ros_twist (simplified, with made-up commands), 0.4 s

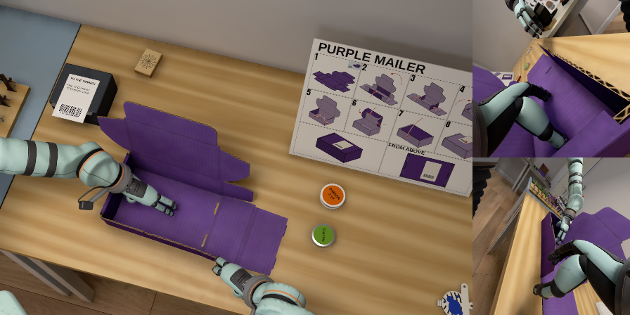R 377 -194 80, 7 13 -99, 46 87 14, 50, tips 12 8 104, 18 70 106, 3 71 106. L 497 39 12, 8 -3 -100, -3 100 -3, 81, tips 13 11 103, 18 -89 104, 4 -90 105. Base. Camera 132 -304 1346, 37 14 -92, 32 -95 -1

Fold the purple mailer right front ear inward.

right_twist: {linear: {x: 0.000, y: 0.001, z: 0.000}, angular: {x: 0.00, y: 0.00, z: 0.00}}
right_gripper: {position: 0.050}
right_thumb: {thumb_x: 0.000, thumb_y: 0.000, thumb_z: 0.000}
right_index: {index_x: 0.000, index_y: 0.000, index_z: 0.000}
right_middle: {middle_x: 0.000, middle_y: 0.000, middle_z: 0.000}
left_twist: {linear: {x: 0.000, y: 0.001, z: 0.000}, angular: {x: 0.00, y: 0.00, z: 0.00}}
left_gripper: {position: 0.072}
left_thumb: {thumb_x: 0.000, thumb_y: -0.008, thumb_z: 0.000}
left_index: {index_x: 0.000, index_y: 0.000, index_z: 0.000}
left_middle: {middle_x: -0.002, middle_y: 0.001, middle_z: -0.001}
cmd_vel: {linear: {x: 0.000, y: 0.000}, angular: {z: 0.000}}
